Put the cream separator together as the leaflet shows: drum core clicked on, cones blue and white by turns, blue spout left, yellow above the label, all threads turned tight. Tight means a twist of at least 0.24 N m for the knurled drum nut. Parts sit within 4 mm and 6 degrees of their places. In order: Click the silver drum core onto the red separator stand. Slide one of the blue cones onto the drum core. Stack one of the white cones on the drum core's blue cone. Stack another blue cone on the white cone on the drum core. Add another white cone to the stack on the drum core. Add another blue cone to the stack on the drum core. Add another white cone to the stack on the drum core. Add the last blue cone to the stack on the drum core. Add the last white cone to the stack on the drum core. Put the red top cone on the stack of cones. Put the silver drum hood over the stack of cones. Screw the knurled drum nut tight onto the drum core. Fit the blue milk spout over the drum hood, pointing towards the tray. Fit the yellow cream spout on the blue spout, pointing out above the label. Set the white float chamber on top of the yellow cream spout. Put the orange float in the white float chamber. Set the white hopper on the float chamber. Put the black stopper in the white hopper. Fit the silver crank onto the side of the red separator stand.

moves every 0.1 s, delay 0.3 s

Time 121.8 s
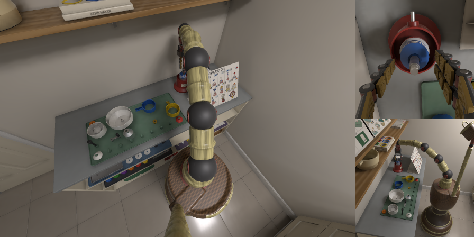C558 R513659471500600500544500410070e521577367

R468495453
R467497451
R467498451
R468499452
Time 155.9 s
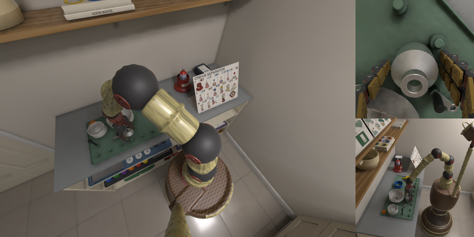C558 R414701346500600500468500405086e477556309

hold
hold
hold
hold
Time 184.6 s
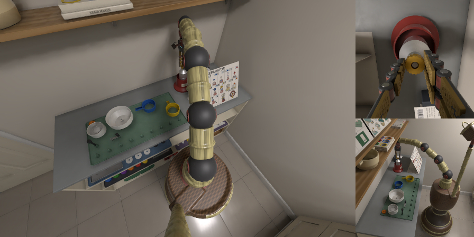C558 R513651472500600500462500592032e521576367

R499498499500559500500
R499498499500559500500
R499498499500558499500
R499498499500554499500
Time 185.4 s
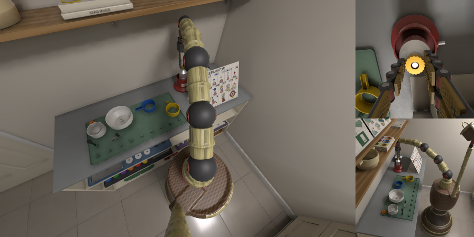C558 R513651472500600499594500535032e521577368

R499497498500500500510
hold
hold
hold
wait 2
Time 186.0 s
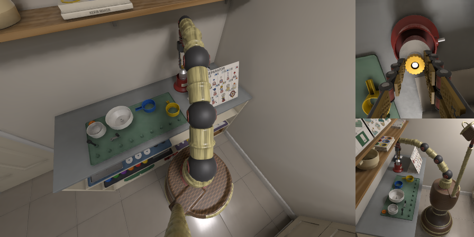C558 R513651472500600500596500529032e521576367

hold
hold
R501498498500496500500
R500498498500477500500
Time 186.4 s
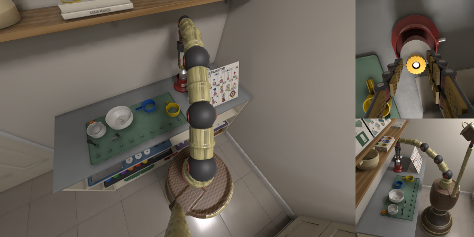C558 R513651472500600500596500529042e521576367

R500498498500456500500
R500499498500445500500
R500499498500443500500
R500498498500442500500
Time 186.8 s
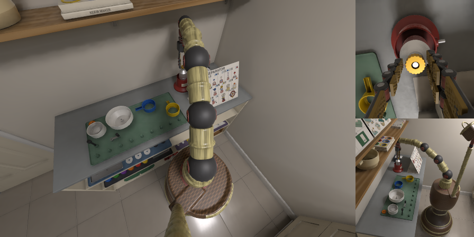C558 R513651472500600499591500541042e521576367

R500497498500442501500
R500498498500442501500
R500498498500443500500
R500498498500443500500
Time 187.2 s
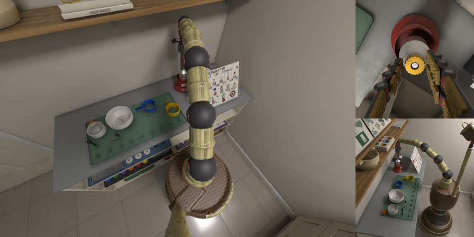C558 R513651472500600500533500594042e521576367

R500498498500443500500
R500498498500442500500
R500498498500442500500
R500498498500442501500
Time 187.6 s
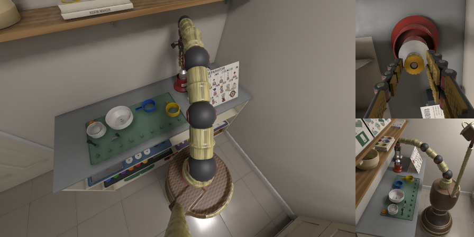C558 R513651472500600500452500588042e521576367

R500498498500443501500
R500498498500443500500
R500498498500443500500
R500498498500442500500
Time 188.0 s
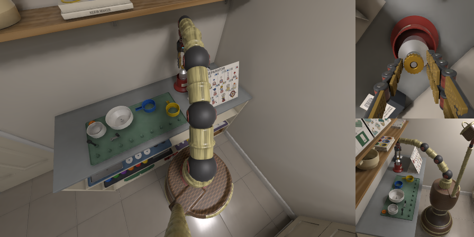C558 R513651472500600500403500524042e521576367

R500498499500442500500
R500498498500443500500
R500498498500443500500
R500498498500442501500
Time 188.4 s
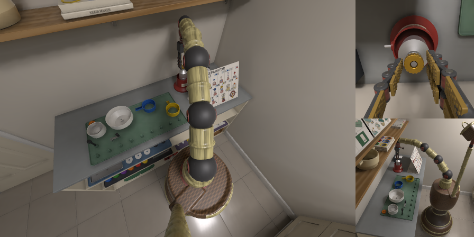C558 R513651472500600499417500444042e521576367

R500498498500442501500
R500498498501443500500
R500498498501443500500
R500498498500442500500
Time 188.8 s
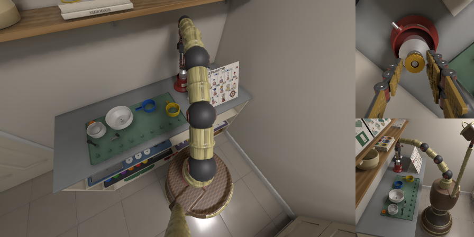C558 R513651472500600499486499401042e521577367

R500498498500442500500
R500498498500443500500
R500498498500447500500
R500498498500466500500
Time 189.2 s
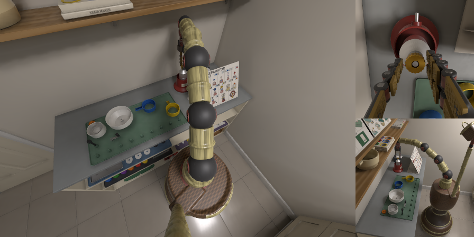C558 R513651472500600500563500423042e521576367

R499498498500486500500
hold
R500498498500500500478
hold
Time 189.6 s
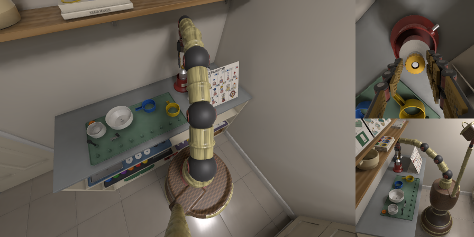C558 R513651472500600500598500482042e521576367

hold
hold
hold
hold
